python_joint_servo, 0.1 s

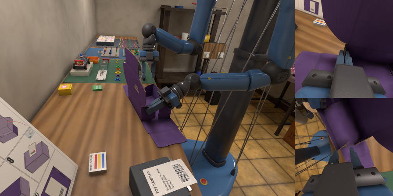R joints -3 -3 116 21 -106 -64, 421 -119 118, 8 35 -93, 96 -27 -2, 37. L joints -27 -15 98 -46 -34 54, 505 102 59, 88 0 -48, 0 -100 0, 6. Torso joints 756. Base. Camera 752 642 441, -35 -80 -48, -93 37 7
right.servo_j([-0.059, -0.055, 2.030, 0.368, -1.847, -1.117])
right.gripper.move(0.037)
left.servo_j([-0.463, -0.254, 1.710, -0.798, -0.586, 0.944])
left.gripper.move(0.006)
torso.move(0.756)
base.move(0.000, 0.000, 0.000)

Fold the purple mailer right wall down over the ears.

right.servo_j([0.051, -0.055, 2.027, 0.431, -1.852, -1.055])
right.gripper.move(0.030)
left.servo_j([-0.450, -0.257, 1.690, -0.825, -0.554, 0.972])
left.gripper.move(0.000)
